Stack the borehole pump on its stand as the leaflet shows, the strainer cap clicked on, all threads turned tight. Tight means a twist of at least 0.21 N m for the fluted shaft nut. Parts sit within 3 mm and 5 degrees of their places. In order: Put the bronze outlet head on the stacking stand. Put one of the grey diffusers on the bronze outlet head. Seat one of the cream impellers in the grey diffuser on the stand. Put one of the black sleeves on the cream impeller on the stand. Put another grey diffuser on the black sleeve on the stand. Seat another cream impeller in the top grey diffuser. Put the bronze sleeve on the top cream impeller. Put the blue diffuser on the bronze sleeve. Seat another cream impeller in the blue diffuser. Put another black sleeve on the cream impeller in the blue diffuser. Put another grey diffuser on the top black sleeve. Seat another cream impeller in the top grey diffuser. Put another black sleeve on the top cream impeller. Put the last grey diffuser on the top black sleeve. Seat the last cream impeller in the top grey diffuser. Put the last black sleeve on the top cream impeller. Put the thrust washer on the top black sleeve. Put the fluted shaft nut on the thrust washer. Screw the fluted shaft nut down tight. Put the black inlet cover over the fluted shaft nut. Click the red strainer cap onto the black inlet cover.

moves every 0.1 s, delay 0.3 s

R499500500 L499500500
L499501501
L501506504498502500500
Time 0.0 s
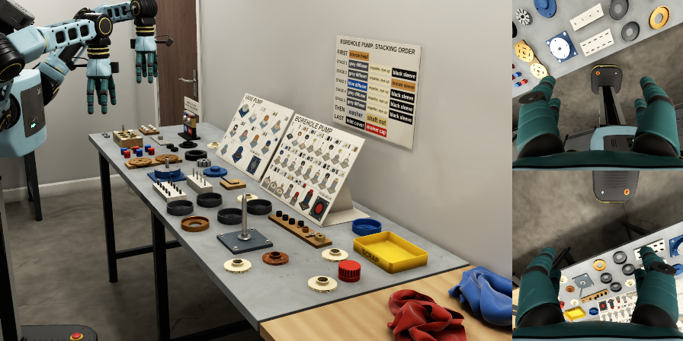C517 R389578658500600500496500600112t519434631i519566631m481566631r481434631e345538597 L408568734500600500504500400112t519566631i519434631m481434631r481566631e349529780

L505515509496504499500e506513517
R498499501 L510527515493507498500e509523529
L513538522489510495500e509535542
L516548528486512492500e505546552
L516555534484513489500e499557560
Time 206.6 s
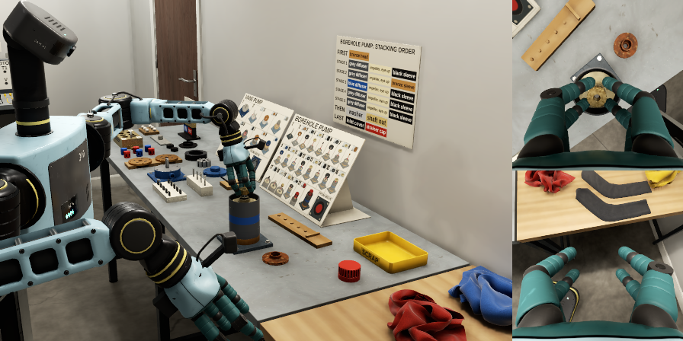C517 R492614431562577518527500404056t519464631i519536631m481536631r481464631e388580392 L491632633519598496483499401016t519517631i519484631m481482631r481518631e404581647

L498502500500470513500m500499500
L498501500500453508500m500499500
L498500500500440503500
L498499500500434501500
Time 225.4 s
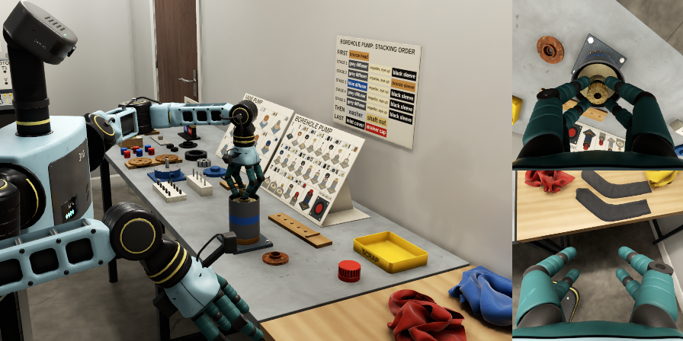C517 R493614430562577518527500404056t519464631i519536631m481536631r481464631e388580392 L491634634500600500413500550019t519517631i519482631m481482631r481518631e415584646

hold
Lt500495500i500505500m500505500r500495500
hold
L499500500500501500500t500495500i500505500m500505500r500495500
Lt500495500i500505500m500505500r500495500
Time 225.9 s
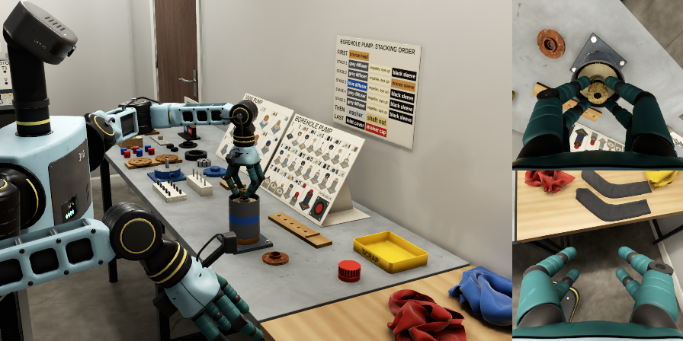C517 R493614430562577518527500404056t519464631i519536631m481536631r481464631e388580392 L491634634500600500411500546019t519517631i519482631m481483631r481518631e415584646

L499500500500503500500t500495500i500505500m500505500r500495500
L499500500500506500500t500500499i500501500m500505500r500495500
L499500500500517500500m500505500r500495500
L499500500500530500500t500493497i500510496m500508496r500492496
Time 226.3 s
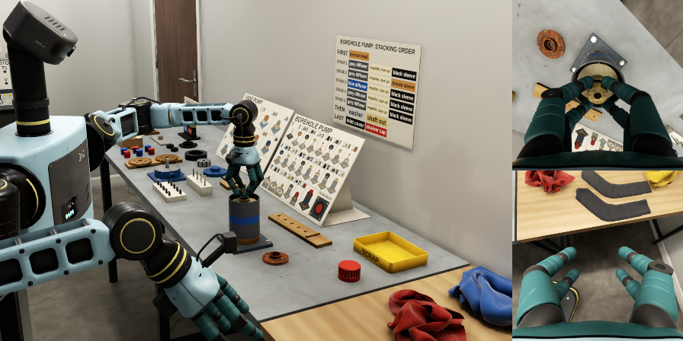C517 R493614430562577518527500404056t519464631i519536631m481536631r481464631e388580392 L491634634500600500412500547007t519511632i519488631m481489631r481512631e415584646

L499499500500546500500t500482493i500525487m500521488r500478488
L499499500500559500500t500478489i500532481m500528481r500472481
L499498500500566499500t499480489i500530480m500528481r500472481
L499498500500570499500t499480488i500533477m500531478r500469478
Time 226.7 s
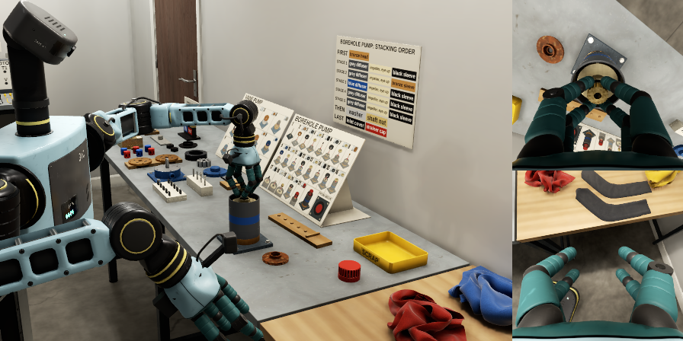C517 R493614430562577518527500404056t519464631i519536631m481536631r481464631e388580392 L491634634500600500428500569000t519507630i519491631m481494630r481507630e415584646

L499498500500571499500t499479486i500535473m500533474r500466474
L499498500501572500500t499478485i500537471m500534472r500465472
L499498500501572500500
L499498500501572500500t498479486
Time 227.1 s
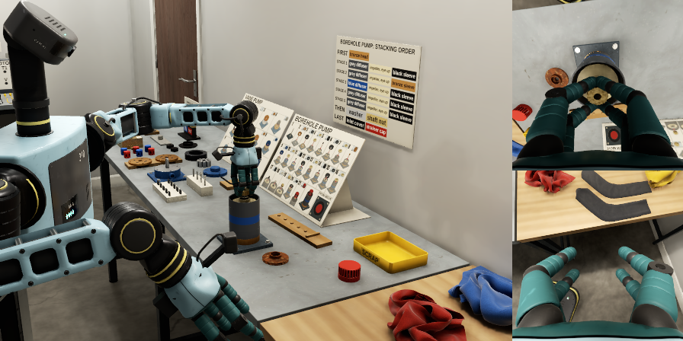C517 R493614430562577518527500404056t519464631i519536631m481536631r481464631e388580392 L491634634500600499484501599000t520503629i519493630m481495629r481506630e415584646

L499498501500572499500
L499498501500572499500
L499498501500572499500
L499498501500572500500
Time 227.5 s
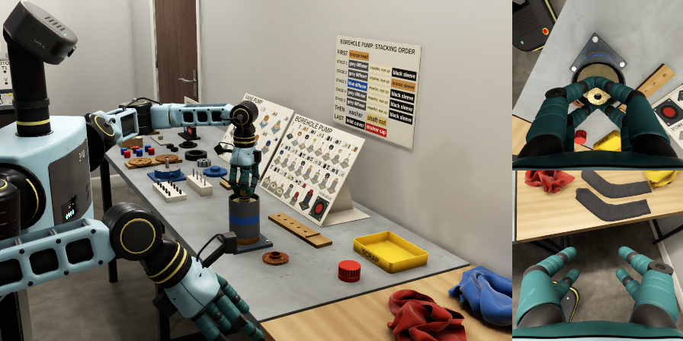C517 R493614430562577518527500404056t519464631i519536631m481536631r481464631e388580392 L491634634500600500566500575000t520502628i519493630m481495629r481506630e415585646

L499498501500572500500
L500498501500572500500
L500498501500572499500
L500497501500572499500
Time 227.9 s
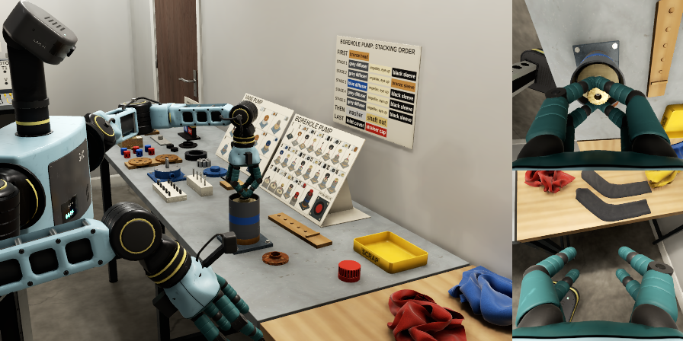C517 R493614430562577518527500404056t519464631i519536631m481536631r481464631e388580392 L491634634499600500600501506000t520502627i519493630m481495629r481506630e415585646

L500497501500572499500
L500497500500572499500
L500497500500572499500
L500497500500572499500
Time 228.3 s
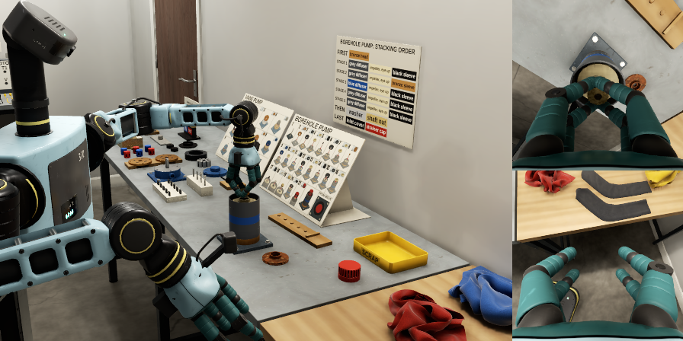C517 R493614430562577518527500404056t519464631i519536631m481536631r481464631e388580392 L491634634500600500581500441000t520502628i519493630m481495629r481506630e415585646

L500497500500572500500
L500497500500572500500
L500497500500572500500
L499497499500572499500
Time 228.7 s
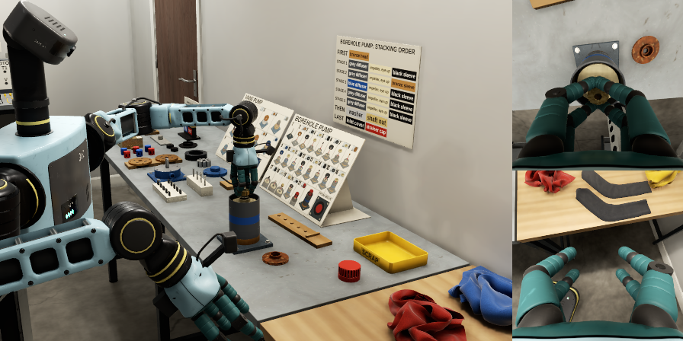C517 R493614431562577518527500404056t519464631i519536631m481536631r481464631e388580392 L491634634500600500515500401000t520502628i519493630m481495629r481506630e415585646

L499497499500572499500
L499497499500572499500
L499497499500572500500
L499497499500569500500
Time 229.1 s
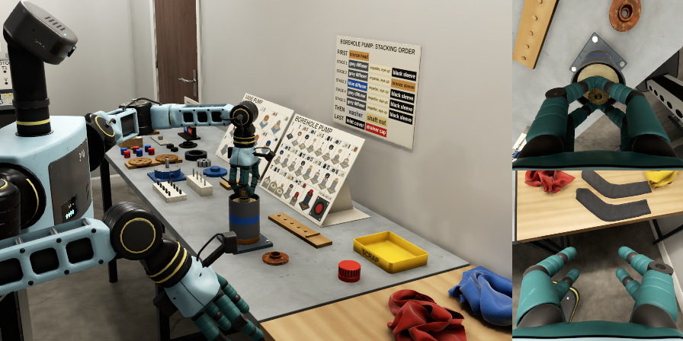C517 R493614431562577518527500404056t519464631i519536631m481536631r481464631e388580392 L491634634500600500441500419000t520502628i519493630m481496629r481506630e415584646

L499497499500551500500
hold
hold
Lt498485491i500531479m500528480r500471479
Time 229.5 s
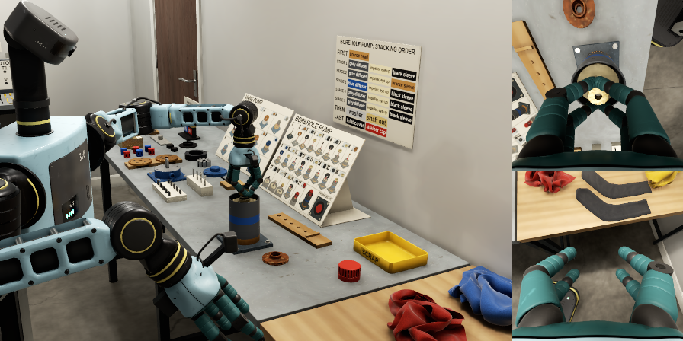C517 R493614431562577518527500404056t519464631i519536631m481536631r481464631e388580392 L491634634500600500401500483000t520502627i519493630m481496629r481506630e415585646

Lt499487493i500527483m500525484r500474483
hold
Lt499487493m500524484r500474483
Lt499493496i500520488m500517489r500482489
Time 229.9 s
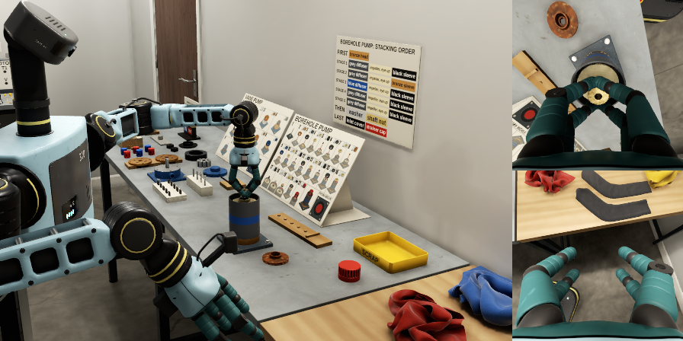C517 R493614431562577518527500404056t519464631i519536631m481536631r481464631e388580392 L491634634500600499400500500000t520502628i519493630m481495629r481506630e415585646

L498497500500499500500t499506501i500503497m500501498r500498498
L498497500500494500500t499514503i500492500m500489501r500510501
L498497500500486500500t499514503i500490501m500487502r500512501
L498498500500467500500t499514503i500489502m500486502r500512501
L498499499500449500500t499507501m500492501r500509501
L499500500500436500500t499502500i500497500m500498500r500502500
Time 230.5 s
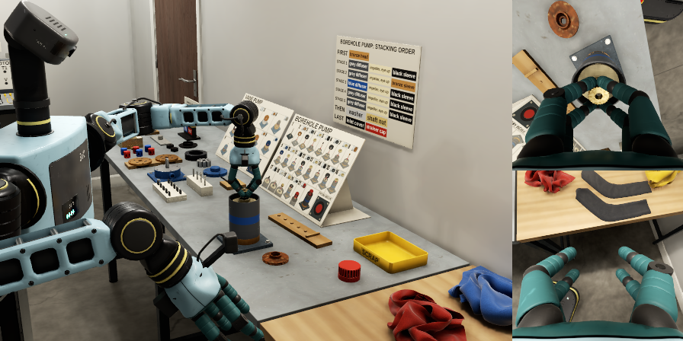C517 R493614430562577518527500404056t519464631i519536631m481536631r481464631e388580392 L491634634500600499400500491013t519515631i519486630m481486631r481515631e415584646

L500500500500430500500t499499500i500500499r500499500
L499500500500427500500i500501500
L499500499500426500500m500501500
L498499499500425500500
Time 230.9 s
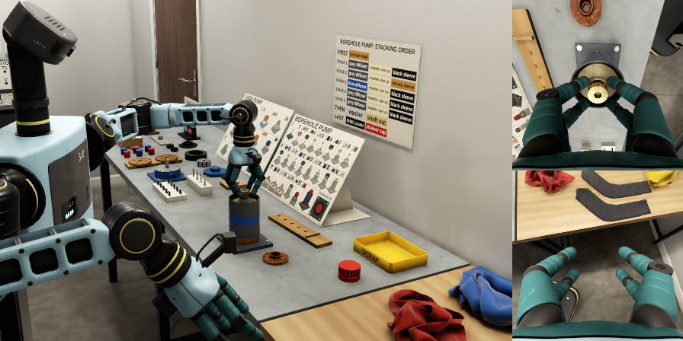C517 R493614430562577518527500404056t519464631i519536631m481536631r481464631e388580392 L491634634500600500422500438021t519519631i519481631m481481631r481519631e415585646

L499499500500425500500
L499499500500426500500
L499499500500426500500
L499500500500426500500
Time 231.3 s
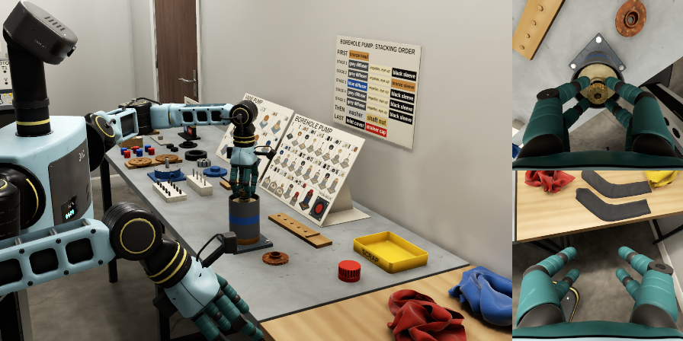C517 R493614430562577518527500404056t519464631i519536631m481536631r481464631e388580392 L491634634500600500491500400020t518518631i519482631m481482631r481518631e415585646

L499500500500426500500
L499499500500425500500
L499499500500425500500
L499499500500425500500
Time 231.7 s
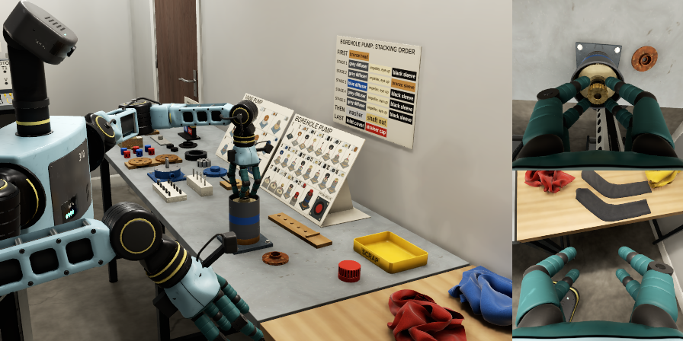C517 R493614430562577518527500404056t519464631i519536631m481536631r481464631e388580392 L491634634500600500573500432020t518518631i519482631m481482631r481518631e415585646

L499500499500426500500
L499500499500426500500
L499500500500426500500
L498499500499426500500
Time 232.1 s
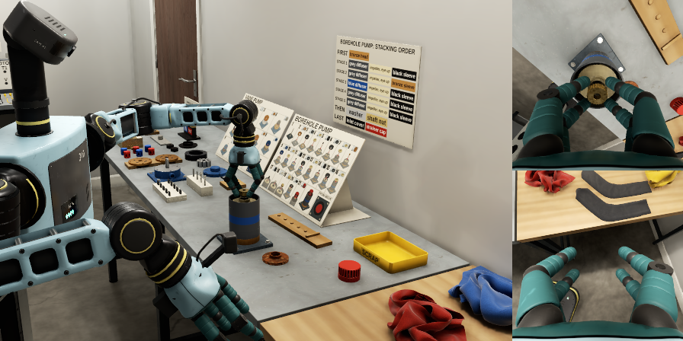C517 R493614430562577518527500404056t519464631i519536631m481536631r481464631e388580392 L491634634500600500600500497020t518518631i519482631m481482631r481518631e415585646

L498499500499426500500
L499499500500425500500
L499499500500425500500
L499499500500425500500
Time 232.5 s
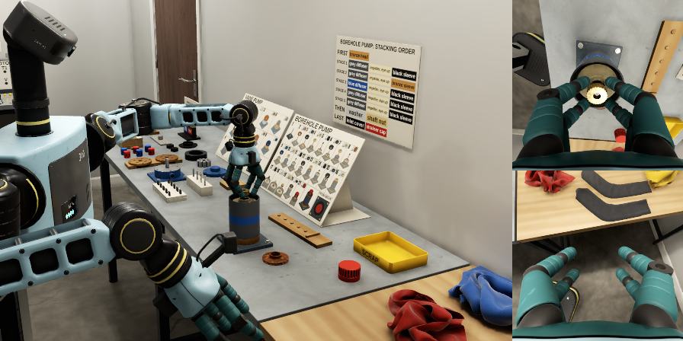C517 R493614430562577518527500404056t519464631i519536631m481536631r481464631e388580392 L491634634500600500571500570020t518518631i519482631m481482631r481518631e415585646

L499499500499426500500
L499500500499426500500
L499500500499426500500
L499500500500426500500
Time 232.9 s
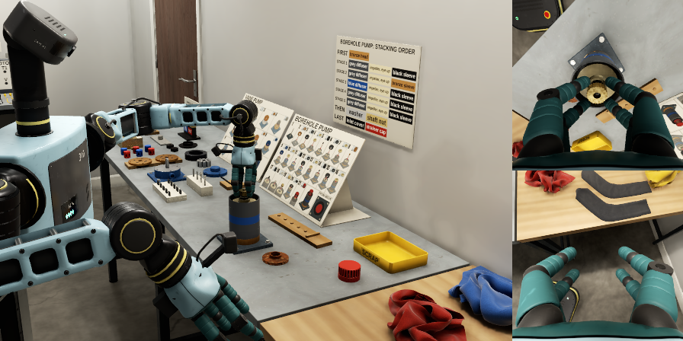C517 R493614430562577518527500404056t519464631i519536631m481536631r481464631e388580392 L491634634500600500487500599020t518518631i519482631m481482631r481518631e415585646

L499499499500429500500
L499499499500448500500
L499499500500470500500
hold
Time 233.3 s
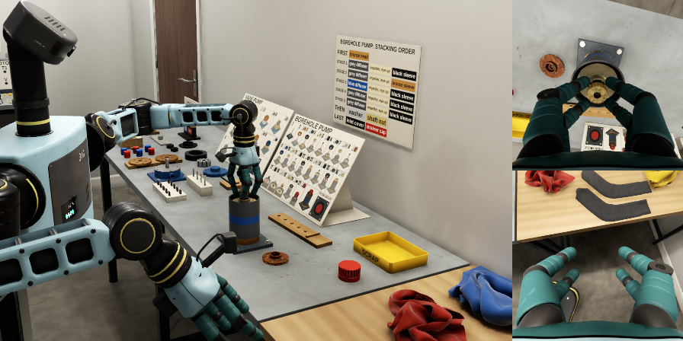C517 R493614430562577518527500404056t519464631i519536631m481536631r481464631e388580392 L491634634500600500426500567020t518518631i519482631m481482631r481518631e415585646

hold
hold
hold
Lt500495500i500506500m500505500r500495500
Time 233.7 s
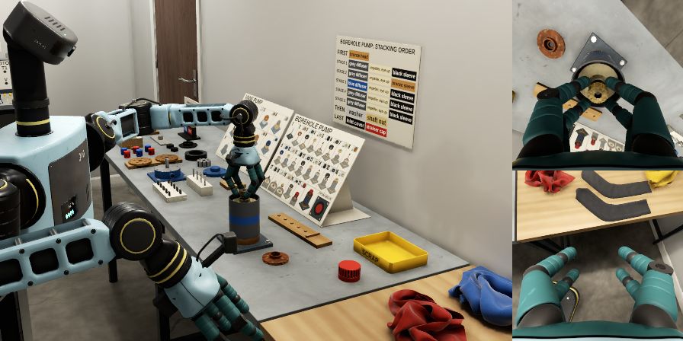C517 R493614430562577518527500404056t519464631i519536631m481536631r481464631e388580392 L491634634500600500411500546020t518518631i519482631m481482631r481518631e415585646

hold
Lt500495500i500506500m500505500r500495500
L498500499500501500500t500495500i500506500m500505500r500495500
L499500500500503500500t500499500i500501500m500505500r500495500
L499500500500506500500m500505500r500495500
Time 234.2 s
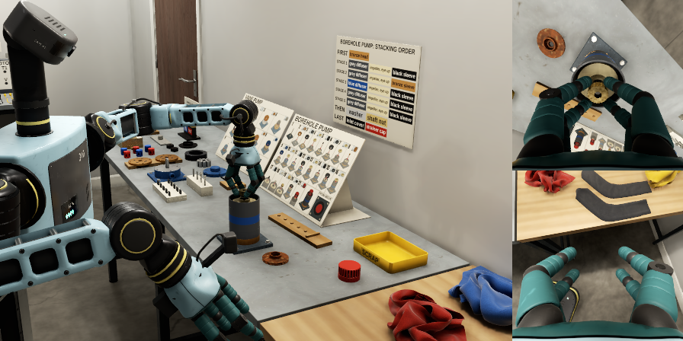C517 R493614430562577518527500404056t519464631i519536631m481536631r481464631e388580392 L491634634500600500411500546011t518514631i519487631m481486631r481514631e415585646

L499500500500517500500m500501500r500495500
L499499500500530500500r500495500
L499499500500546500500t500494498i500509497m500508497r500492497
L499499500500559500500t500483492i500526487m500524487r500477487
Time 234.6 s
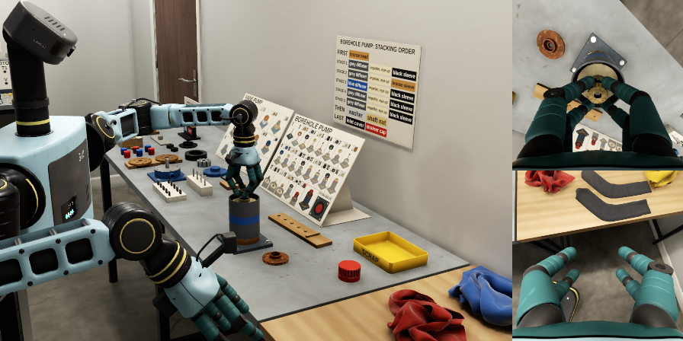C517 R493614430562577518527500404056t519464631i519536631m481536631r481464631e388580392 L491634634500600500413500549008t518513631i519488632m481490631r481510631e415585646

L499499499500567500500t500475485i500538474m500535475r500466474
L499499500500570500500t500474484i500539470m500537471r500463470
L499498500500571500500t499478486
L499498500500572500500i500535472
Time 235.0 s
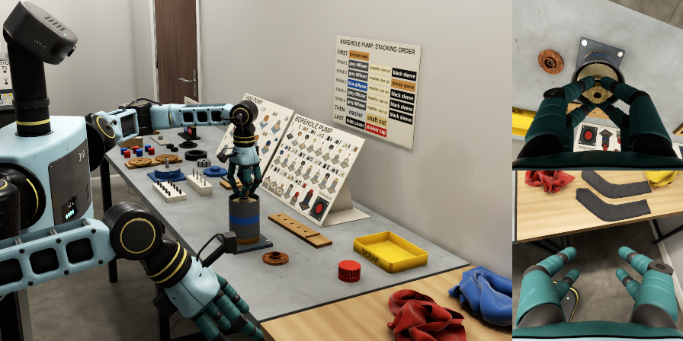C517 R493614430562577518527500404056t519464631i519536631m481536631r481464631e388580392 L491634634500600500448500585000t519507629i519492630m481494630r481506631e415585646

L499498500500572499500
L499498501500572499500
L499498501500572499500
L499498501501572500500
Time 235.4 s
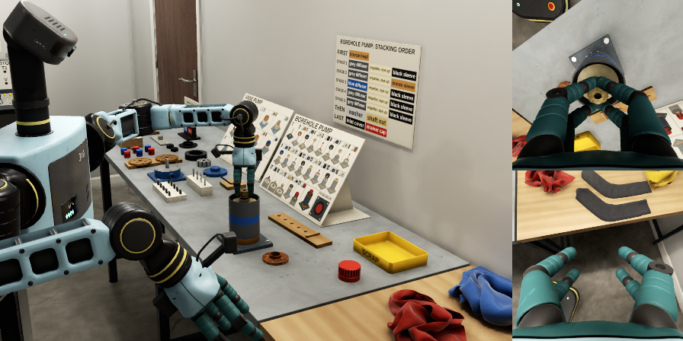C517 R493614430562577518527500404056t519464631i519536631m481536631r481464631e388580392 L491634634500600500522500597000t520504628i519494630m481495629r481506630e415585646

L499498500501572500500
L499498500501572500500
L499498501500572499500
L499498501500572499500
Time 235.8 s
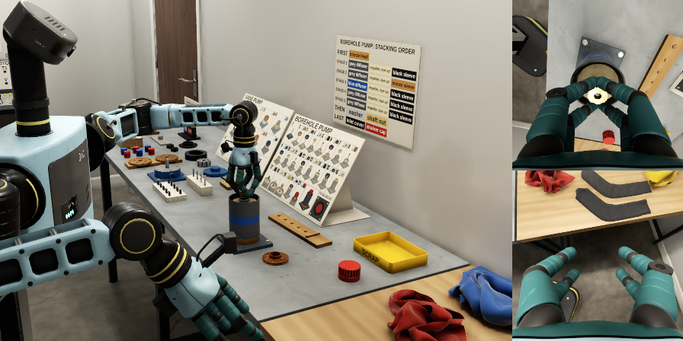C517 R493614430562577518527500404056t519464631i519536631m481536631r481464631e388580392 L491634634500600500585500553000t520504628i519494630m481495629r481505630e415585646

L499498501500572499500
L500498501500572499500
L500497500500572500500
L500497500500572499500
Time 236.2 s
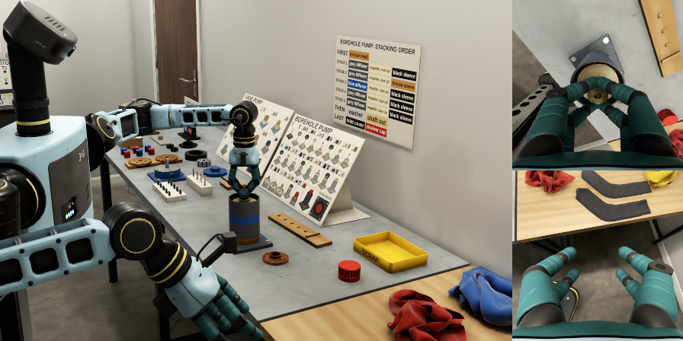C517 R493614430562577518527500404056t519464631i519536631m481536631r481464631e388580392 L491634634500600500595500468000t520504628i519494630m481495629r481506630e415585646

L500497500500573499500
L500497500500573499500
L500497500500572499500
L500497500500572499500
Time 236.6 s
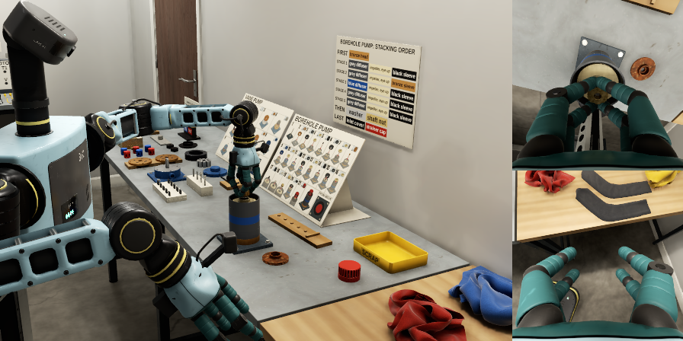C517 R493614431562577518527500404056t519464631i519536631m481536631r481464631e388580392 L491634634500600499552500415000t520504628i519494630m481495629r481506630e415585646

L499497500500572499500
L499497500500572499500
L499497500500572499500
L499497500500572499500
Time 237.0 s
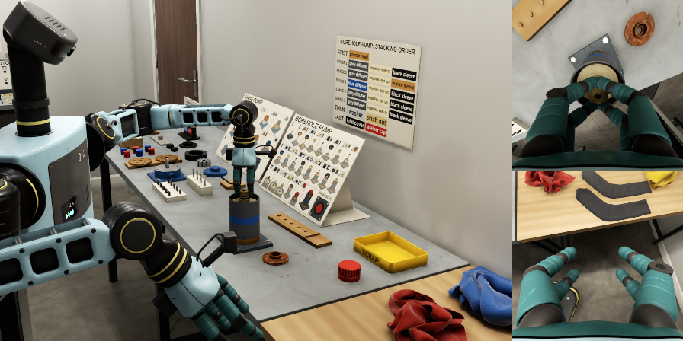C517 R493614431562577518527500404056t519464631i519536631m481536631r481464631e388580392 L491634634500600500476499403000t520504628i519494630m481496629r481506630e415585646

L499497500500572499500
L499497500500569500500
L499497500500551500500
hold
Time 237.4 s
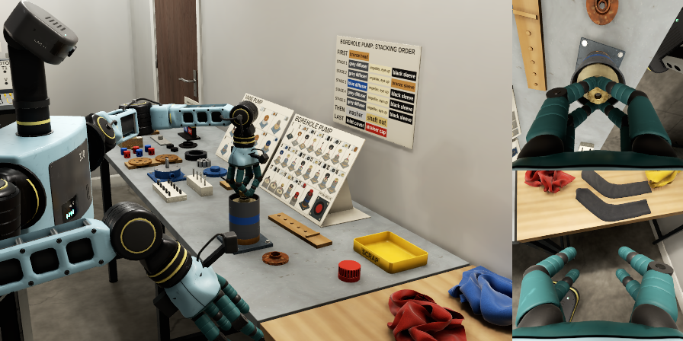C517 R493614430562577518527500404056t519464631i519536631m481536631r481464631e388580392 L491634634500600500414500448000t520504628i519494630m481496629r481506630e415585646

hold
hold
hold
hold
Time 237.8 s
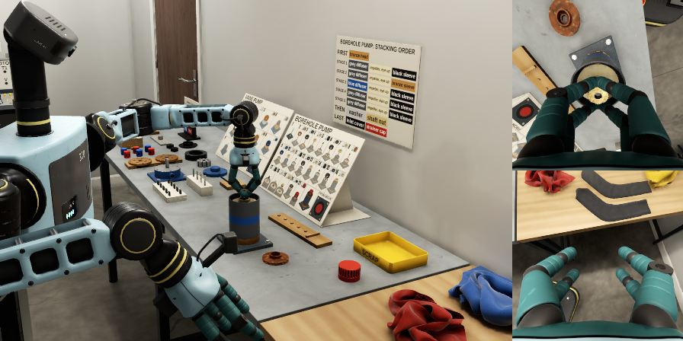C517 R493614430562577518527500404056t519464631i519536631m481536631r481464631e388580392 L491634634500600500400500499000t520504628i519494630m481496629r481506630e415585646

Lt499480487r500464471
L499497500500498500500t499489493i500525483m500524483r500475482
L499497500500493500500t499506501i500502497m500500497r500498496
L499497500500485500500t499519503i500484501m500482501r500517500
L498497500500468500500t499520503i500480501m500478502r500520501
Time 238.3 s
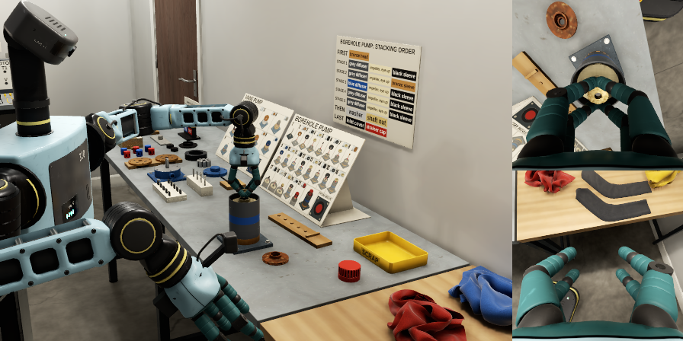C517 R493614430562577518527500404056t519464631i519536631m481536631r481464631e388580392 L491634634500600500400500500000t520505628i519494630m481496629r481506630e415585646

L498497500500450500500t499519502i500478501m500477502r500521501
L498500499500437500500t499508501i500489501m500489501r500511501
L499500499500431500500t500501500i500497500m500497500r500503500
L499500500500428500500t500498500r500498500
